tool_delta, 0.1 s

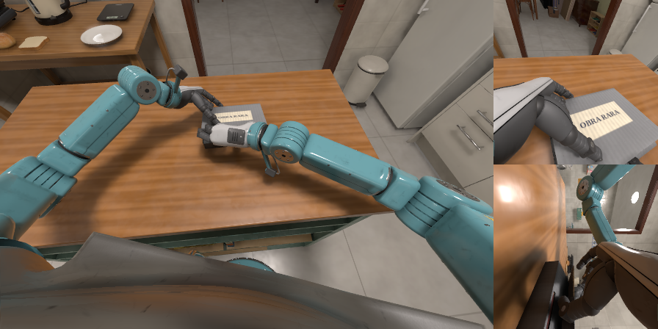R -83 402 347, -39 59 71, -91 -35 -21, 41, tips 17 8 117, 15 85 118, 6 43 74. L -86 413 429, 73 66 -18, 3 -29 -96, 72, tips 16 12 123, 15 -107 123, 6 -44 75. Base. Camera 463, 0 86 51, 100 0 0

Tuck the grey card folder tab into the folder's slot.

R497500503500500500501t499499500i500500500m500500500 L500500500500500500499t499499500i500501500m500500500 B500500500
